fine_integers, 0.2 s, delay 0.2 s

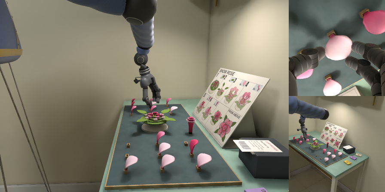R 809 129 869, 27 3 -96, 74 64 23, 40, tips 0 -32 177, 15 35 178, -15 27 177. Base. Camera 435 -926 1174, 28 93 -23, 96 -29 -2
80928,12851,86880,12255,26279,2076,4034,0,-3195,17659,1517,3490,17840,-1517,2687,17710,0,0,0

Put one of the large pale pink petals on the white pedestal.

80943,12527,92736,13402,25651,1832,2552,0,-2538,17515,1517,2586,17695,-1517,2659,17706,-5,-5,-3
